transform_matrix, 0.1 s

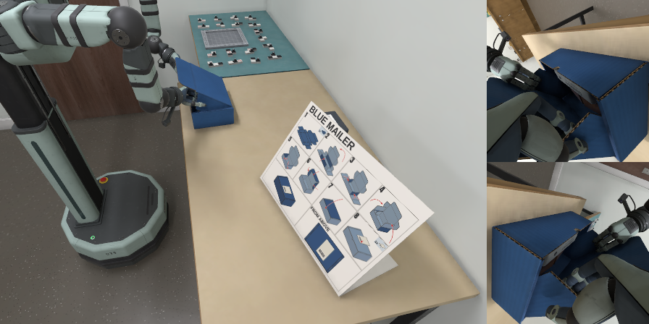R 518 -100 894, 89 6 -46, -11 99 -8, 13, tips 12 17 104, 17 43 105, 4 42 104, -11 45 103. L 511 110 895, 90 6 -43, 0 99 13, 0, tips 12 -21 104, 16 -31 101, 4 -31 101, -11 -43 104. Base. Camera 491 -1037 1511, 14 69 -71, 98 -19 1
right matrix: -0.450 -0.109 0.886 0.518 -0.123 0.991 0.060 -0.100 -0.884 -0.082 -0.460 0.894; gripper: 0.013; thumb: 0.012 0.017 0.104; index: 0.017 0.043 0.105; middle: 0.004 0.042 0.104; ring: -0.011 0.045 0.103
left matrix: -0.438 0.002 0.899 0.511 0.122 0.991 0.057 0.110 -0.891 0.135 -0.434 0.895; gripper: 0.000; thumb: 0.012 -0.021 0.104; index: 0.016 -0.031 0.101; middle: 0.004 -0.031 0.101; ring: -0.011 -0.043 0.104
base: 0.000 0.000 0.000

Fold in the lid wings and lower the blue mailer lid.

right matrix: -0.486 -0.104 0.868 0.497 -0.127 0.991 0.048 -0.106 -0.865 -0.087 -0.494 0.909; gripper: 0.037; thumb: 0.012 0.012 0.105; index: 0.017 0.065 0.102; middle: 0.005 0.063 0.103; ring: -0.011 0.059 0.103
left matrix: -0.441 -0.004 0.897 0.512 0.117 0.991 0.061 0.114 -0.890 0.132 -0.437 0.892; thumb: 0.019 -0.051 0.092; index: 0.012 -0.010 0.083; middle: 0.004 -0.027 0.099; ring: -0.010 -0.038 0.102
